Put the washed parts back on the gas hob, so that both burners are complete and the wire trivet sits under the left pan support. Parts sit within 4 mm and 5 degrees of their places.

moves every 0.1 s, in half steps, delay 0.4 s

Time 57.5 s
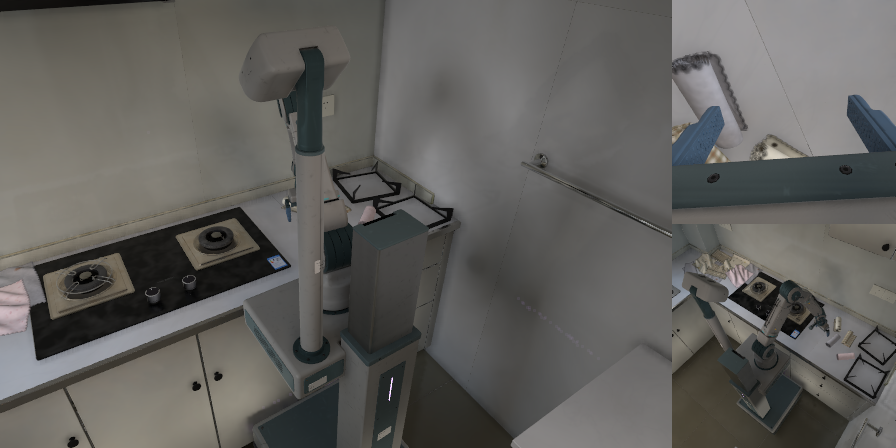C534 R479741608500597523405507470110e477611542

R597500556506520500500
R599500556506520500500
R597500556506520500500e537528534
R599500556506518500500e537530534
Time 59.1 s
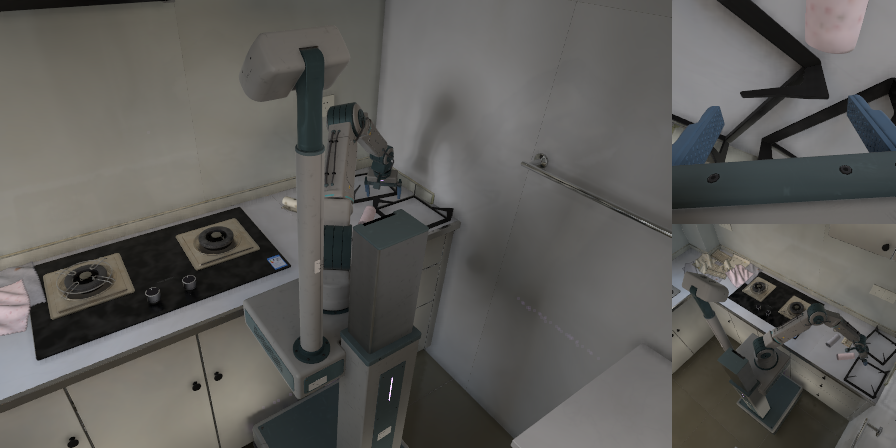C534 R551741649514594532402507520110e509633567

R503512505
R504524507
R504534507
R501536502
R500530500
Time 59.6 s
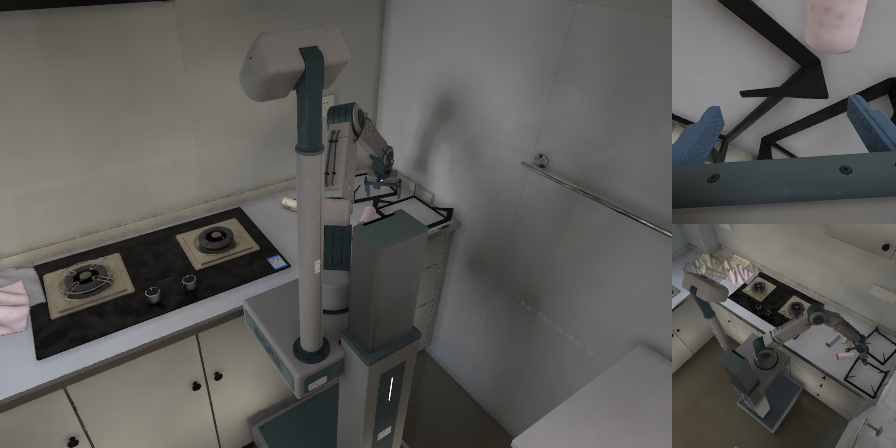C534 R551741649514594532402507520110e509633567

R500520500
hold
R500502500
R500500500500498498460
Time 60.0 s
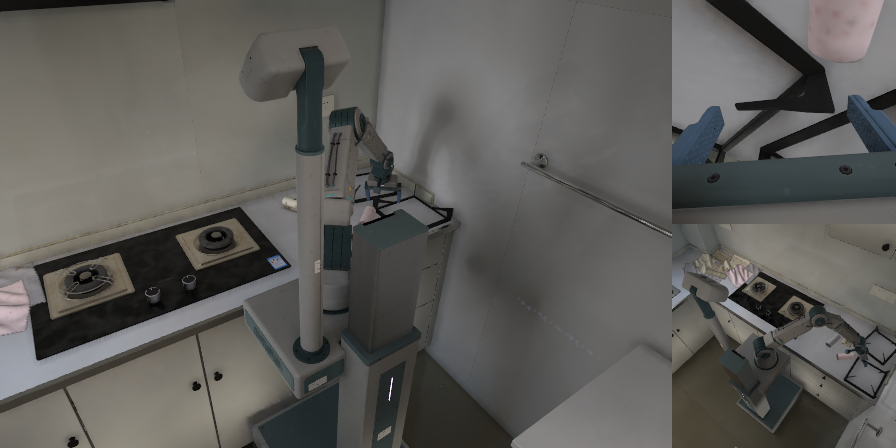C534 R552748650514594532402507520110e511638570

R500500500500500498460
R500498500500500500460
R498498500500500500490
R500498500500500500490
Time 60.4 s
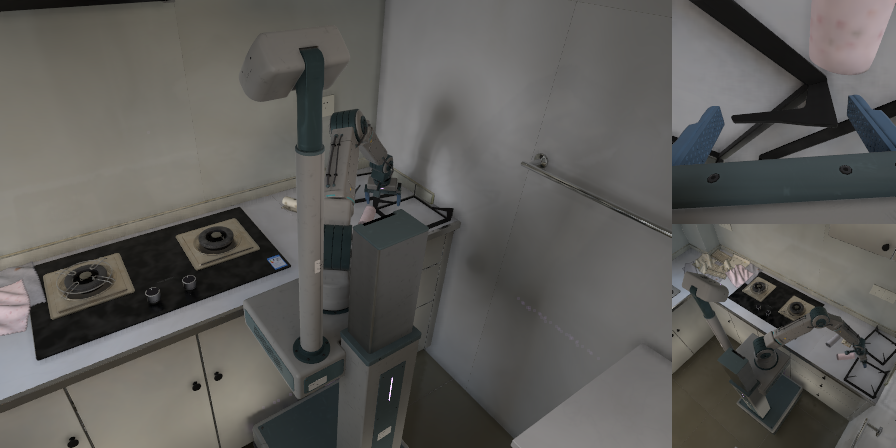C534 R552750650514594532402507520110e511639571

R500488500499500498490
R500474500
R502454500
R502444499
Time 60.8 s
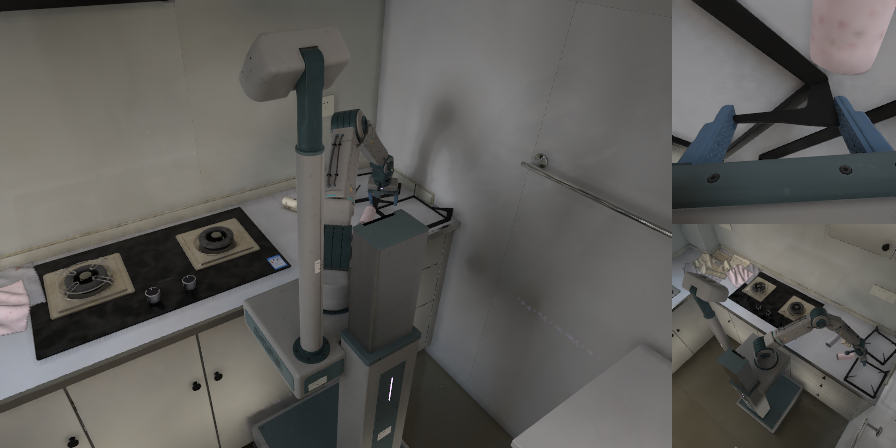C534 R552750650513594533402507520085e512639570

R500446498
R502458499
R502476499
hold
